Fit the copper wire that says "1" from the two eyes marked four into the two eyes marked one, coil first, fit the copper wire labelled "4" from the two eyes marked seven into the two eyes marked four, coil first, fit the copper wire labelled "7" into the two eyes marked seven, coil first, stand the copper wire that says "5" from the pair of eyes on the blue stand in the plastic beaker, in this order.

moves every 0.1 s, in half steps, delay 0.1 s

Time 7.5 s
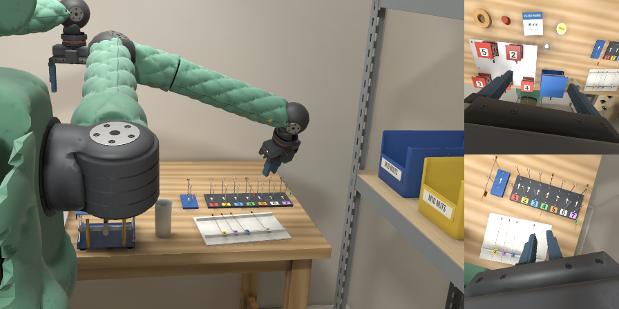C517 R532635638480588544580488559020e428544584 L392581637500600500600500505110e285540571

R473530565498536508500e487526501
R471538566499536510500
R472544563501536509500
R475542557500532507500
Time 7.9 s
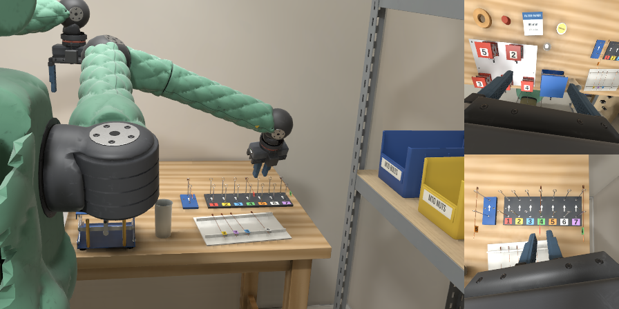C517 R526643653486587547593496536020e424547584 L392581637500600500600500505110e285540571

R478540547499526506500
R487532532500520504500
R492522517501512502500
R496510505
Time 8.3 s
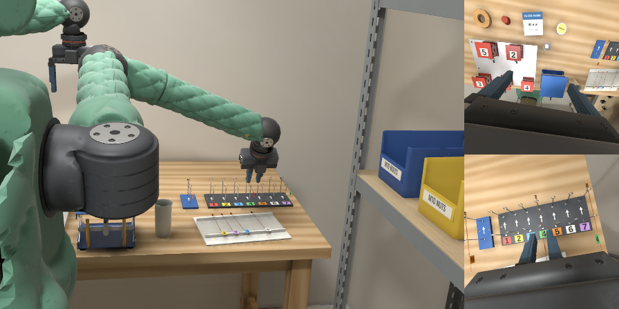C517 R522651662491587549598500519020e422553584 L392581637500600500600500505110e285540571

R499502498
R501500497
hold
hold
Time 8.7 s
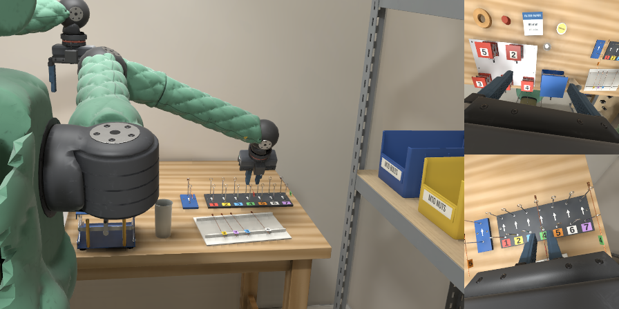C517 R522652663491587549598499518020e422554584 L392581637500600500600500505110e285540570

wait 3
R500494496
R501492494
hold
hold
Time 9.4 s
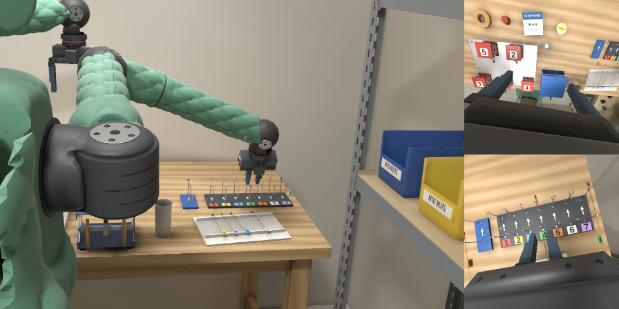C517 R522652663491587549598499518020e422554584 L392581637500600500600500505110e285540571

hold
R499502498
R501508497
R501516497
R501522497
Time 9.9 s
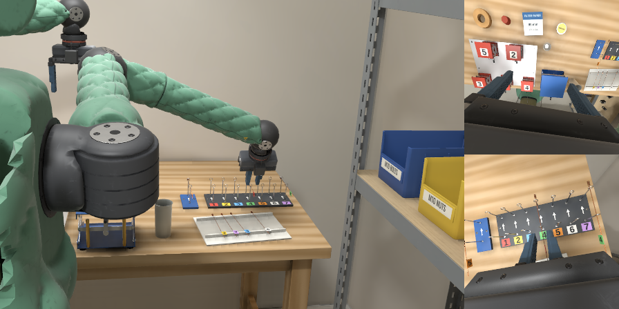C517 R522653662491587549598499518020e422554584 L392581637500600500600500505110e285540571

R501522497
R501516497e516518506
R501510497e516518506
R501504497e513520506
